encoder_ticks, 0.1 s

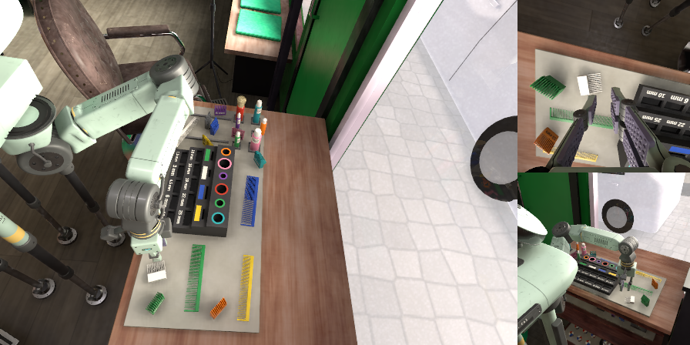R joints -33 110 73 124 65 93 73, 536 -204 94, 2 1 -100, -23 97 0, 23. Torso joints 610. Base. Camera 683 -438 798, 11 57 -81, 99 4 16
1670,3299,2879,3455,2789,3102,2878,23,610,0,0,2048

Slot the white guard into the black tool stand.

1678,3276,2865,3478,2831,3115,3023,36,610,0,0,2048
